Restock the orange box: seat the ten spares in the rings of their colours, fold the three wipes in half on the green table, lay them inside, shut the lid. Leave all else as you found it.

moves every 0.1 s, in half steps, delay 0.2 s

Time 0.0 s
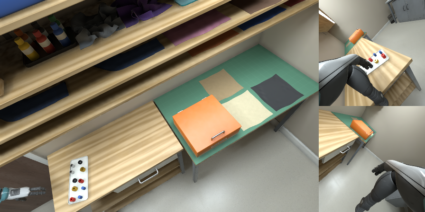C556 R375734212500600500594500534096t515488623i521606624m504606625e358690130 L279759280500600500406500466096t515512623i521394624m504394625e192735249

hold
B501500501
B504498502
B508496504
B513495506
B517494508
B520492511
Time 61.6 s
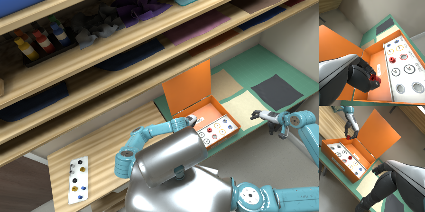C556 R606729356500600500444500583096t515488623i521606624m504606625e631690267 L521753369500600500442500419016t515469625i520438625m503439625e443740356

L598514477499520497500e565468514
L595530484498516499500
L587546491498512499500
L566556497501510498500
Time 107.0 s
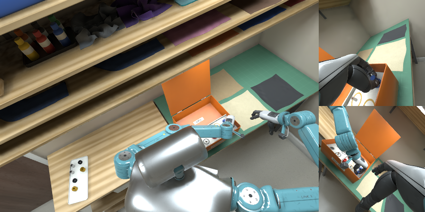C556 R606729356500600500444500583096t515488623i521606624m504606625e631690267 L579774380518598510473515405009t515466623i521442625m504443625e491721346

hold
L500504500
L503502499
hold
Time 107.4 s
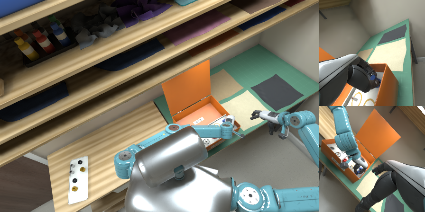C556 R606729356500600500444500583096t515488623i521606624m504606625e631690267 L579774380518598511474515405009t515466624i521442625m504442625e491721346

L502500496
L500498496
L502500496
L499498497
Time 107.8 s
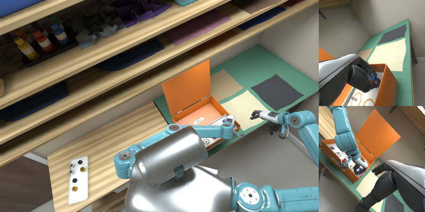C556 R606729356500600500444500583096t515488623i521606624m504606625e631690267 L580774379518598510474515405009t515466624i521442625m504442625e491721346

hold
L497500501
L499502502
L500504500
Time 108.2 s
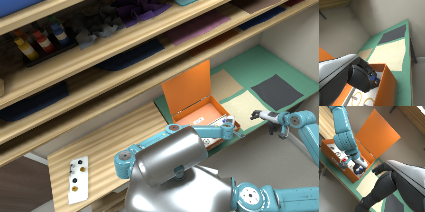C556 R606729356500600500444500583096t515488623i521606624m504606625e631690267 L579774379518598510474515405009t515466624i521442625m504442625e491721346

L501506498
L500506500
L500506500
hold
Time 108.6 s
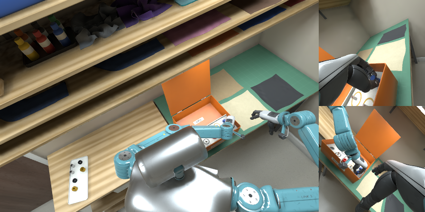C556 R606728356500600500444500583096t515488623i521606624m504606625e631690267 L579774379518598511474515405009t515466624i521442625m504442625e491721346

L498504499
L496502498
hold
L496500503
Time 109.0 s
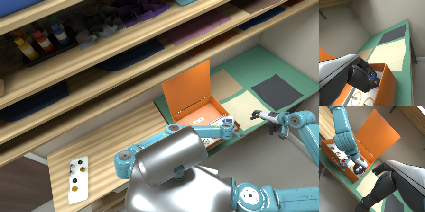C556 R606729356500600500444500583096t515488623i521606624m504606625e631690267 L579774379518598510474515405009t515466624i521442625m504442626e491721346

hold
L500500500
L502502496
L501504498
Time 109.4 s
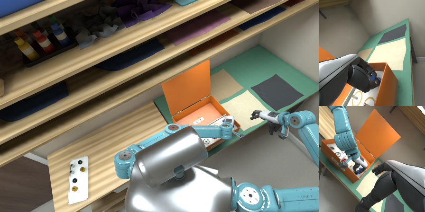C556 R606729356500600500444500583096t515488623i521606624m504606625e631690267 L579774379518598510474515405009t515466624i521442625m504442626e490721347

L501504498
L500506500
L500506500
L500506500
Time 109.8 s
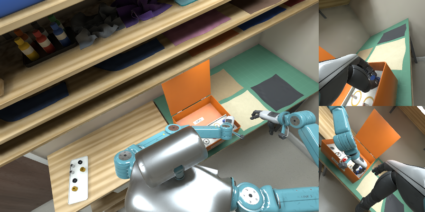C556 R606729356500600500444500583096t515488623i521606624m504606625e631690267 L579775379518598510474515405009t515466624i521442625m504442626e490722346

L500504500
L500504500
L500504500
L500506500
